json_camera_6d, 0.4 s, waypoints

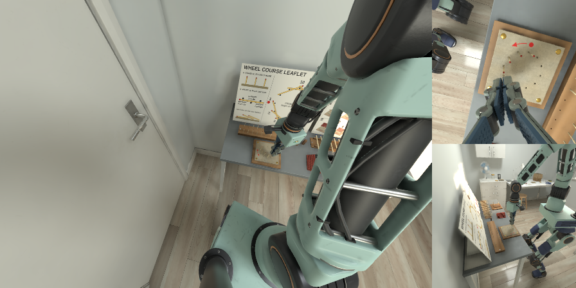R 268 37 657, 0 55 84, -30 -80 52, 1. Camera 648, 0 -54 -84
{"arm": {"position": [0.268, 0.037, 0.657], "rotation": [-0.955, 0.252, -0.159, -0.298, -0.799, 0.523], "gripper": 0.001}}

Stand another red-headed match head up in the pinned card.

{"arm": {"position": [0.270, 0.036, 0.658], "rotation": [-0.955, 0.252, -0.159, -0.298, -0.799, 0.523], "gripper": 0.000}}
